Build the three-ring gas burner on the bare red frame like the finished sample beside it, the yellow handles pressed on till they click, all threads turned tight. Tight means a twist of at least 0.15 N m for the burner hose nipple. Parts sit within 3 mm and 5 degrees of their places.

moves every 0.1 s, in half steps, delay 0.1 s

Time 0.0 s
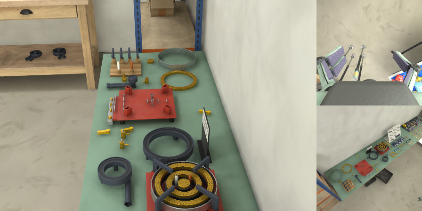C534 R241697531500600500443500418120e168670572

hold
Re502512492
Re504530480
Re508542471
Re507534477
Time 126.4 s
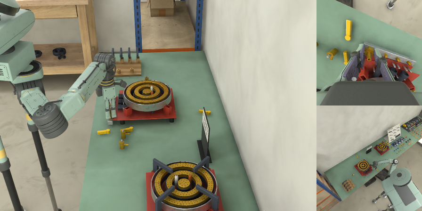C534 R445741589500600500460500592025e408693508

hold
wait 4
R500502500
R500506500
R500510500
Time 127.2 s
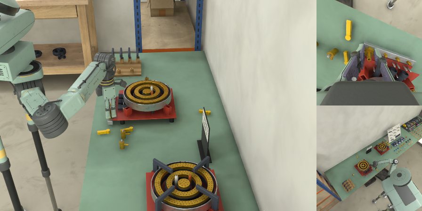C534 R445741589500600500461500592025e408693508

R500510500
R500508500
R500506500
R500500500
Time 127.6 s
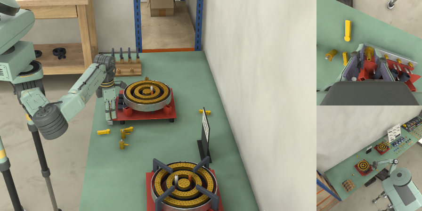C534 R445742589500600500461500592025e408694508

hold
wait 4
R500500500500524500500
R500500500500550500500
R500500500500580500500e489468501
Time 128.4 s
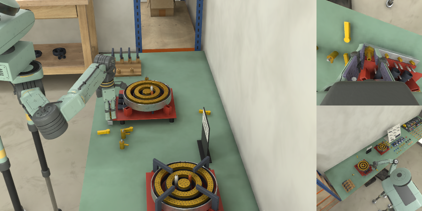C534 R445742589500600500471500596025e408694508

R500500500500602500500e484454504
R500500500500614500500
R500500500500616500500e483450508
R500500500500616500500
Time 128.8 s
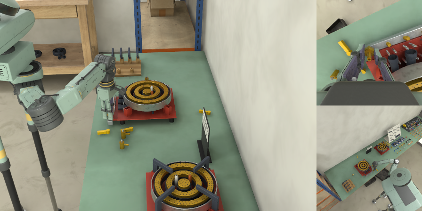C534 R445742589500600500541500591025e405686508

R500500500500618500500e493478504
R500500500500618500500
R500500500500618500500e500500500
R500500500500616500500
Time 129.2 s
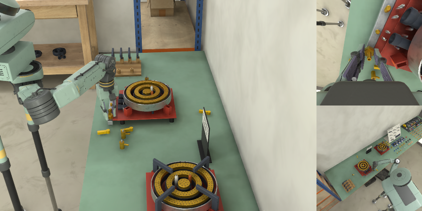C534 R445742589500600500595500531025e403680509

R500500500500616500500e502508499
R500500500500616500500
R500500500500618500500e502508499
R500500500500618500500
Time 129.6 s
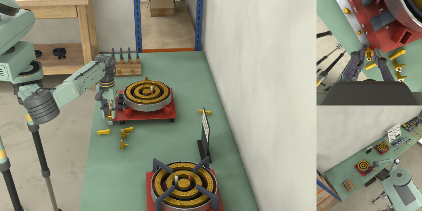C534 R445742589500600500587500451025e403680509

R500500500500616500500e504508499
R500500500500614500500
R500500500500618500500e504508499
R500500500498620499500
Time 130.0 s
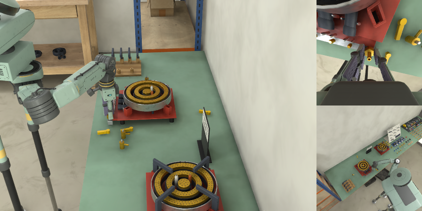C534 R445742589500600500523500403025e403679509

R500500500500616500500e501506498
R500500500500614500500e499498502
R500500500498616499500e504506499
R500500500500616500500
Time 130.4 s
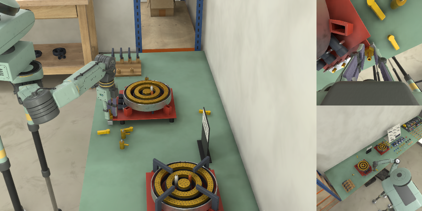C534 R445743589500600500444500417025e403679509

R500500500500616500500e502504501
R500500500500608500500
R500500500500600500500
R500500500500568500500
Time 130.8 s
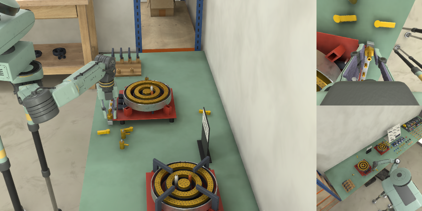C534 R445743589500600500401500483025e402679509

R500500500500538500500
R500500500500516500500
hold
hold
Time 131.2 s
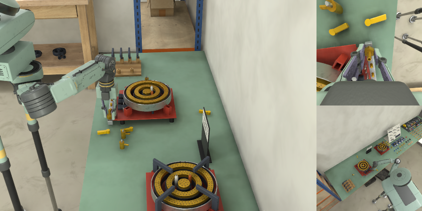C534 R445743589500600500400500509024e401675510

R500500500500500500510
R500498500500496500508
R500498500500476500500
R500500500500452500500
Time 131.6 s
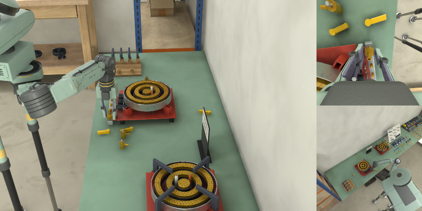C534 R445742589500600500400500506033e401675510

R500500500500422500500
R500500500500398500500
R500500500500388500500
R500502500500386500500e520548497
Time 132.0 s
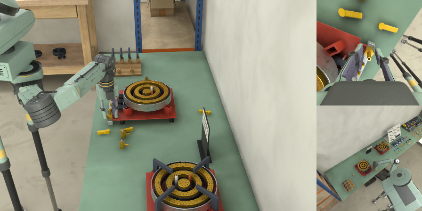C534 R445742589500600500414500449033e404683509

R502500501500384500500
R500500500500382500500
R500500500500384500500e515538500
R499502502500386500500e508512502
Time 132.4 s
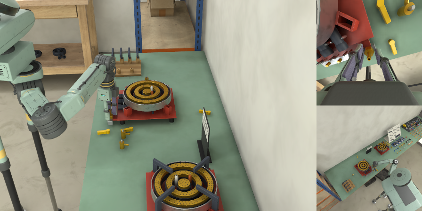C534 R445742589500600501480501402033e407693508

R499500502500384500500e502500501
R500500500500384500500e503502503
R500500500500386500500e500498500
R500500500500382500500e504506501
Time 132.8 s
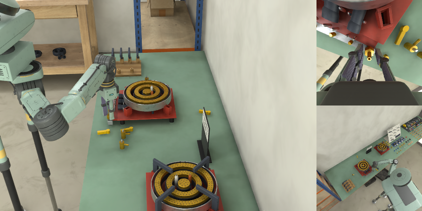C534 R445742589500600500559500419033e408695508

R500500500500384500500e498494499
R500500500500384500500e499500498
R501500498500384500500e498496499
R500500500500382500500e500498500
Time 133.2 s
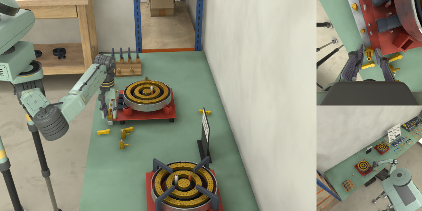C534 R445742589500600500599500488033e408695508

R500500500500384500500e501504498
R500500500500382500500e499500498
R500500500500382500500e502504501
R500500500500382500500e495492496
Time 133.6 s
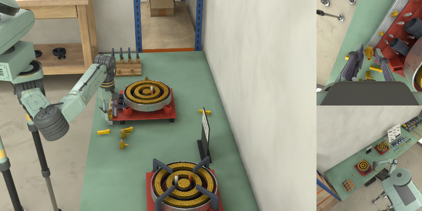C534 R445742589500600500576500565033e409696508

R499500502502384501500e500502500
R500500500500384500500e502510499
R500500500500388500500e502504501
R500500500500400500500e502504501
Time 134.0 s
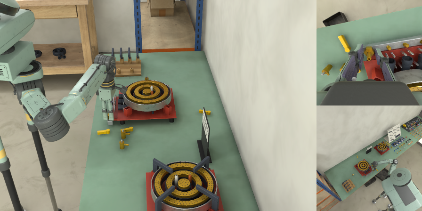C534 R445742589500600500504500600033e409696508

R500500500500426500500
R500500500500458500467
R500500500500482500500
Re498496499
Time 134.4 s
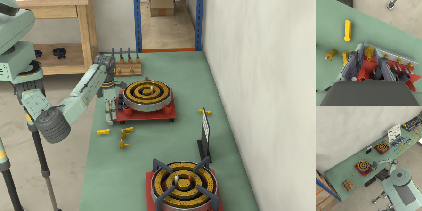C534 R445742589500600500459500591028e409698508

hold
hold
hold
hold
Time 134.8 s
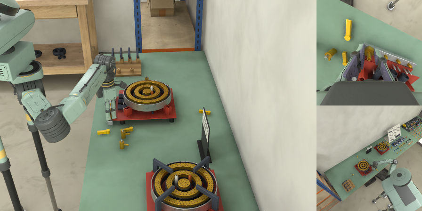C534 R445742589500600500458500591025e409697508

hold
R500500500500524500500
R500500500500552500500
R500500500500580500500e488468499
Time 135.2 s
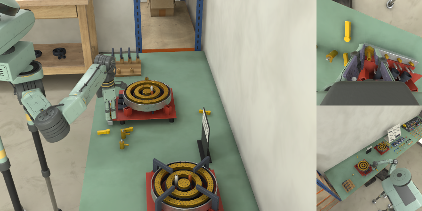C534 R445742589500600500468500595025e409697508

R500500500500602500500
R500500500500612500500e483454501
R500500500500616500500
R500500500500618500500e482450505
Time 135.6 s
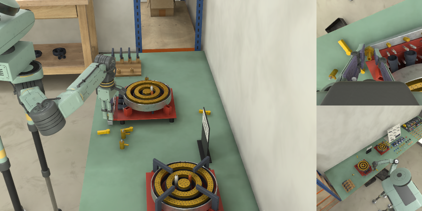C534 R445742589500600500538500592025e406690508

R500500500500616500500e479446506
R500500500498618499500
R500500500500618500500e494484505
R500500500500614500500e498498499
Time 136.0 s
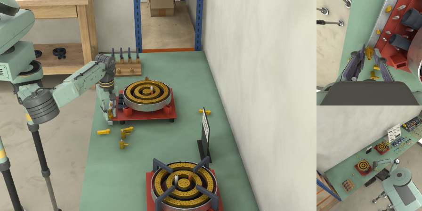C534 R445742589500600500594500534025e403679509

R500500500500616500500e501504498
R500500500500618500500e499496502
R500500500500618500500e502504501
R500500500500618500500e499496502
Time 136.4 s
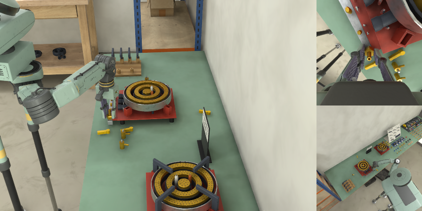C534 R445743589500600500589500454025e403679509

R500500500500618500500e502502501
R500500500500618500500e504508499
R500500500500618500500e502506499
R500500500500616500500e502502501
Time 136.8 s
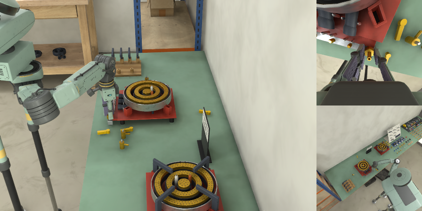C534 R445743589500600500526500403025e403680509

R500500500500618500500e499498502
R500500500500616500500e502504501
R500500500500616500500e499498502
R500500500500616500500e502500501
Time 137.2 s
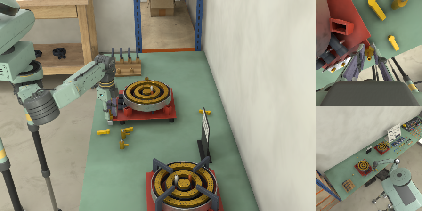C534 R445743589500600500446500416025e403680509

R500500500500616500500e499496502
R500500500500610500500
R500500500500600500500
R500500500500572500500
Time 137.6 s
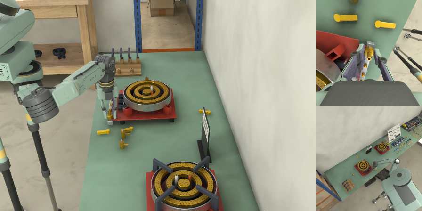C534 R445743589500600500402500482025e402678510

R500500500500540500500
R500500500500516500500
hold
hold
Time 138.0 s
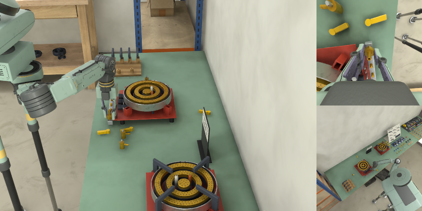C534 R445743589500600500400500508025e401674511

R500500500500500500510
R500498500500496500508
R500498500500478500500
R500498500500452500500
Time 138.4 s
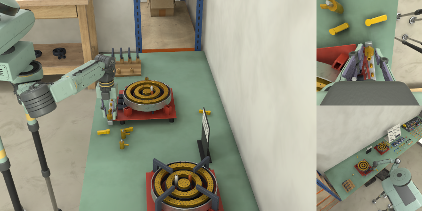C534 R445742589500600500400500505033e401674511

R500500500500420500500e511532491
R500500500500396500500
R500500500500386500500
R500502500499384502500e521552494
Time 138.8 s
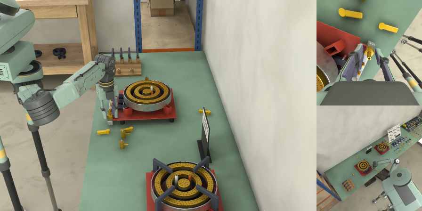C534 R445742589500600500415500448033e403681509

R502502501500386500500
R500500500500384500500
R500500500500384500500e516540501
R500500500498384499500
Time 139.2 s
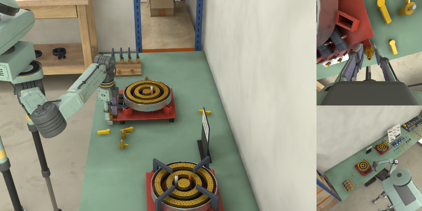C534 R445742589500600501481500402033e407692508

R500500500498384499500e506506502
R500500500500384500500e502504501
R500500500500382500500e496490499
R500500500500382500500e500500500
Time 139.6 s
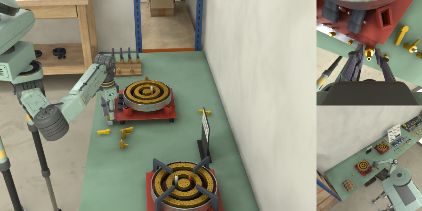C534 R445742589500600500558500419033e409696508

R500500500500382500500e502504501
R500500500500382500500e498496499
R500500500500384500500e502504501
R500500500500384500500e498494499
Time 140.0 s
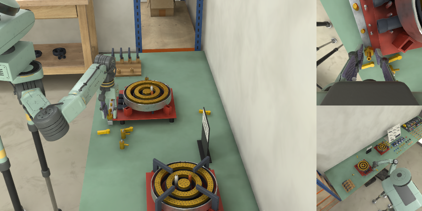C534 R445742589500600500599500489033e409696508

R500500500500382500500e502506501
R500500500500384500500e498496499
R499500502500384500500e499500498
R500500500500384500500e500500500
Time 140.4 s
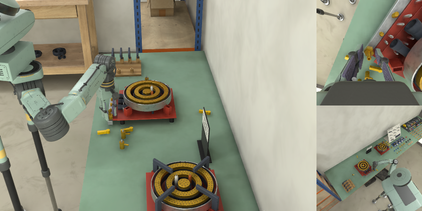C534 R445742589500600500575500566033e409696508

R500500500500382500500e498496499
R500500500500384500500e501506498
R500500500500390500500e502504501
R500500500500398500500e498496499
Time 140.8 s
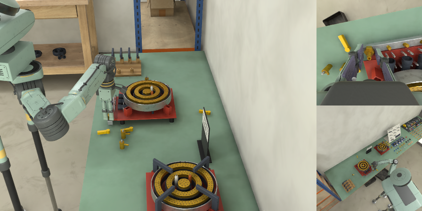C534 R445742589500600500502500600033e409696508

R501500498500426500500
R500500500500458500467
R500500500500482500500
R500500500
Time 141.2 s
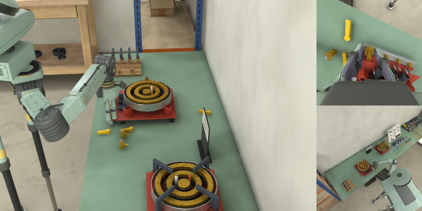C534 R445742589500600500458500591033e409697508

hold
hold
hold
hold
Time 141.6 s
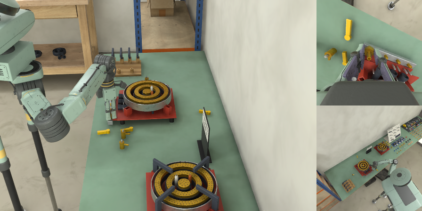C534 R445742589500600500457500590025e409697508

hold
hold
hold
R500500500500524500500e494486498
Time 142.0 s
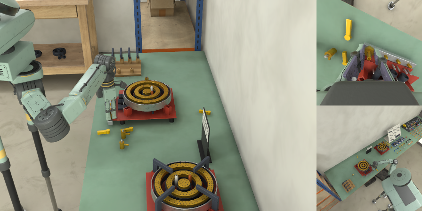C534 R445742589500600500457500590025e409697508

R500500500500550500500
R500500500500580500500e489468501
R500500500500600500500e485456502
R500500500500614500500
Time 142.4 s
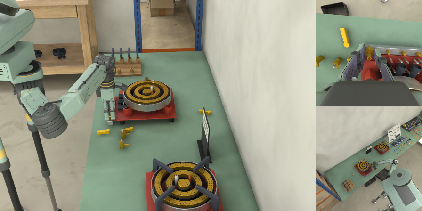C534 R445742589500600500497500600025e408693508

R500500500500616500500e482452503
R500500500500616500500
R500500500500616500500e483450510
R500500500500616500500e493478504
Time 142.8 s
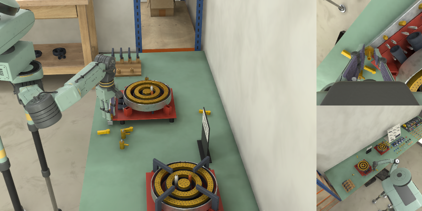C534 R445742589500600500572500570025e404683509

R500500500500618500500
R500500500500616500500e501504498
R500500500500616500500
R500500500500618500500e502508499
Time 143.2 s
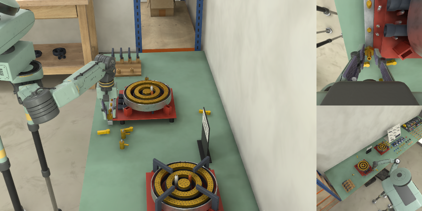C534 R445743589500600500600500494025e403679509

R500500500500616500500
R500500500500618500500e502508499
R500500500500616500500
R500500500500614500500e502506499
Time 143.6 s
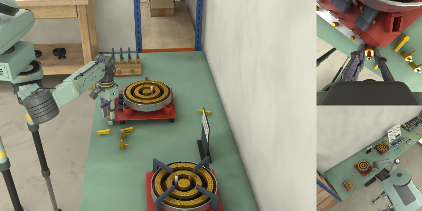C534 R445743589500600500563500422025e403679509

R500500500500616500500
R500500500500618500500e502506499
R500500500500620500500e502504501
R500500500500618500500e503512497
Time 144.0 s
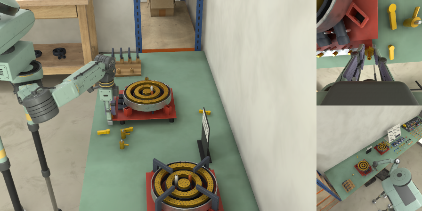C534 R445743589500600500485500401025e403679509

R500500500500616500500e498498499
R500500500500616500500e502504501
R500500500500616500500
R500500500500610500500e494478507
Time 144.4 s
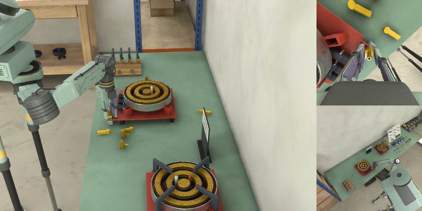C534 R445743589500600500417500445025e403680509

R500500500500600500500e498492501
R500500500500574500500
R500500500500542500500
R500500500500518500500
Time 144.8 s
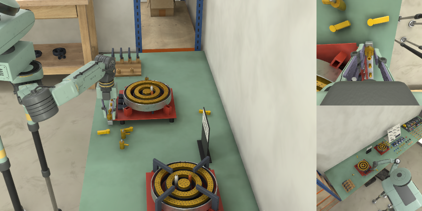C534 R445743589500600500400500503025e402678510

hold
hold
R500500500500500500510
R500498500500496500508
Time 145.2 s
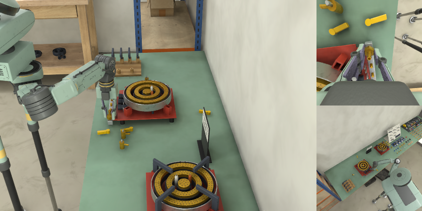C534 R445743589500600500400500508025e402677510

R500498500500476500500
R500498500500452500500
R500500500500422500500
R500500500500398500500
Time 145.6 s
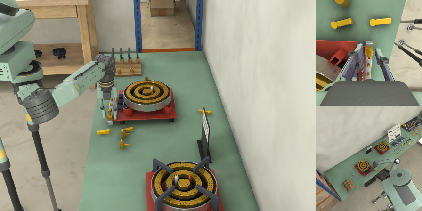C534 R445742589500600500401500484033e403679509

R500502500500388500500
R500500500500382500500e518546497
R500500500498384499500
R500500500498384499500
